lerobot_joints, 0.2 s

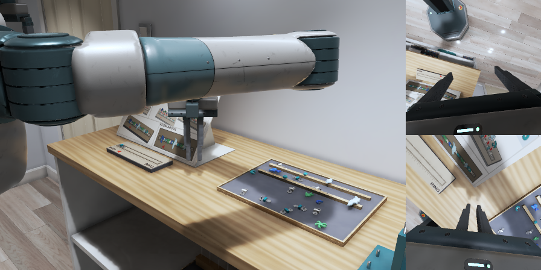R joints 90 51 -97 116 -93 84 48, 539 -262 67, 1 0 -100, 30 -96 0, 19. L joints 115 54 -90 115 -68 101 -116, 502 286 303, 0 0 -100, 0 100 0, 128. Torso joints 702. Base. Camera -302 -592 456, 88 32 -34, 34 -94 -1
{"right_j1.pos": 90.2, "right_j2.pos": 51.2, "right_j3.pos": -96.7, "right_j4.pos": 116.4, "right_j5.pos": -93.3, "right_j6.pos": 83.6, "right_j7.pos": 48.1, "right_grip.pos": 15, "left_j1.pos": 114.7, "left_j2.pos": 53.7, "left_j3.pos": -90.1, "left_j4.pos": 115.0, "left_j5.pos": -68.2, "left_j6.pos": 101.4, "left_j7.pos": -116.5, "left_grip.pos": 100, "t1.pos": 702.1, "forward.pos": 0.0, "left.pos": 0.0, "turn_left.pos": 0.0}

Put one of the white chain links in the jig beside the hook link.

{"right_j1.pos": 90.8, "right_j2.pos": 60.5, "right_j3.pos": -98.3, "right_j4.pos": 119.2, "right_j5.pos": -93.7, "right_j6.pos": 82.8, "right_j7.pos": 51.7, "right_grip.pos": 15, "left_j1.pos": 114.8, "left_j2.pos": 53.6, "left_j3.pos": -90.1, "left_j4.pos": 114.9, "left_j5.pos": -68.1, "left_j6.pos": 101.5, "left_j7.pos": -116.5, "left_grip.pos": 100, "t1.pos": 701.2, "forward.pos": 0.1, "left.pos": 0.0, "turn_left.pos": 0.0}
